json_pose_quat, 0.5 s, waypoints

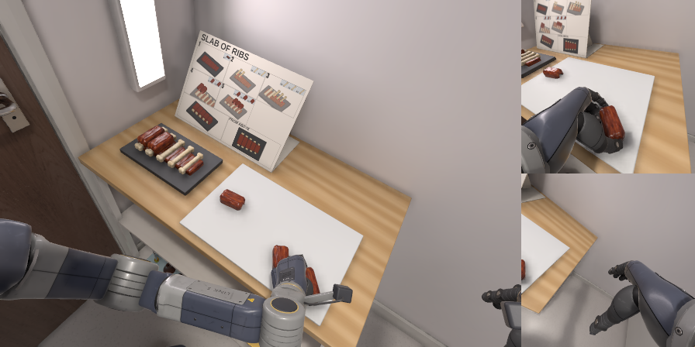R 445 -390 261, 0 0 -100, 100 0 0, 96, tips 15 -12 123, 21 106 124, 4 106 125, -13 107 122, -28 104 102. L 462 -150 28, 37 -38 -85, -71 -70 0, 46, tips 15 -4 125, 15 -86 125, 6 -44 66, -10 -40 58, -21 -41 53. Base. Camera 155 -128 669, 59 29 -75, 56 -82 12
{"right": {"position": [0.445, -0.390, 0.261], "rotation": [0.002, -0.707, -0.707, 0.000], "gripper": 0.096, "thumb": [0.015, -0.012, 0.123], "index": [0.021, 0.106, 0.124], "middle": [0.004, 0.106, 0.125], "ring": [-0.013, 0.107, 0.122], "little": [-0.028, 0.104, 0.102]}, "left": {"position": [0.462, -0.150, 0.028], "rotation": [0.106, 0.887, -0.371, 0.253], "gripper": 0.046, "thumb": [0.015, -0.004, 0.125], "index": [0.015, -0.086, 0.125], "middle": [0.006, -0.044, 0.066], "ring": [-0.010, -0.040, 0.058], "little": [-0.021, -0.041, 0.053]}, "base": [0.000, 0.000, 0.000]}

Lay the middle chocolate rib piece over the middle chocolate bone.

{"right": {"position": [0.445, -0.391, 0.261]}, "left": {"position": [0.470, -0.101, 0.072], "rotation": [0.113, 0.876, -0.397, 0.249], "gripper": 0.032, "thumb": [0.016, -0.026, 0.123], "index": [0.017, -0.066, 0.124], "middle": [0.006, -0.045, 0.063], "ring": [-0.011, -0.042, 0.056], "little": [-0.021, -0.042, 0.051]}}
